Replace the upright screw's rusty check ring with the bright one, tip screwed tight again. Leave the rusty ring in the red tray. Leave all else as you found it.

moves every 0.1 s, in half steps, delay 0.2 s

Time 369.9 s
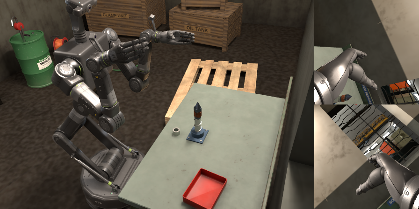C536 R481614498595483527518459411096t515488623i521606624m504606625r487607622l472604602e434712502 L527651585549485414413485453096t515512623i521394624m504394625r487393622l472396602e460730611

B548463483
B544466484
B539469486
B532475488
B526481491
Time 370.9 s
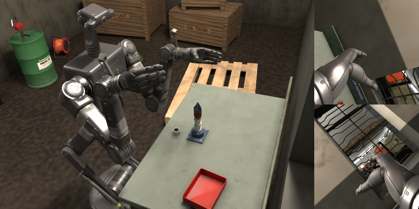C536 R493614453597483519511459409096t515488623i521606624m504606625r487607622l472604602e447712462 L547651536542485410409485460096t515512623i521394624m504394625r487393622l472396602e481730568

hold
hold
hold
L499498503
hold
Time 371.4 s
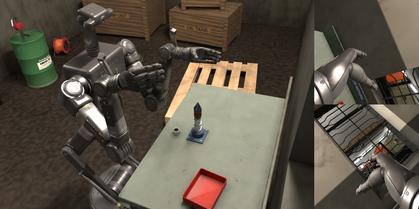C536 R493614453597483519511459409096t515488623i521606624m504606625r487607622l472604602e446712462 L546651536542485410409485460096t515512623i521394624m504394625r487393622l472396602e481730568

hold
hold
E501503
E506522
E515552
E524582
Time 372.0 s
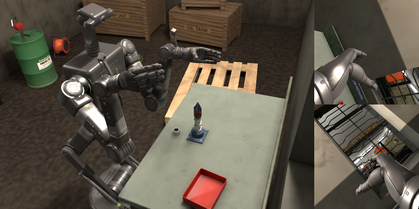C536 R493614453597483519510459409096t515488623i521606624m504606625r487607622l472604602e446712462 L546651536542485410409485460096t515512623i521394624m504394625r487393622l472396602e481730568

E528597
E526591
E519565
hold
hold
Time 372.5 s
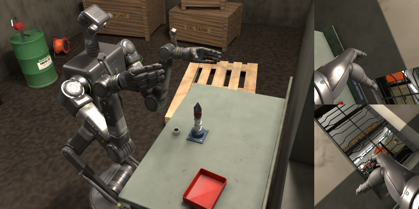C536 R493614453597483519510459409096t515488623i521606624m504606625r487607622l472604602e447712462 L546651536542485410409485460096t515512623i521394624m504394625r487393622l472396602e481730568

hold
hold
hold
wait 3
Li501500500r500513502l500503502
Li502500500m501500500r501546492l502524507
